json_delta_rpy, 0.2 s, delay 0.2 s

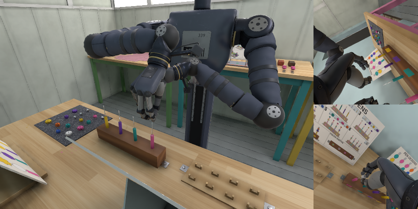R 525 -1 163, 0 0 -100, 99 -12 0, 7, tips 15 34 125, 24 56 126, 6 57 125, -10 43 56, -22 41 51. L 408 -97 169, 96 -11 -26, 12 99 0, 28, tips 15 -25 124, 24 -69 126, 6 -68 125, -10 -40 66, -21 -39 60. Base. Camera 885 204 407, -79 -41 -46, -45 89 -3

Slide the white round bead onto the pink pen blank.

{"right": {"position": {"x": 0.7, "y": -0.5, "z": -4.7}, "rotation": {"roll": -0.3, "pitch": 0.0, "yaw": -0.2}, "grip": 0.00}}
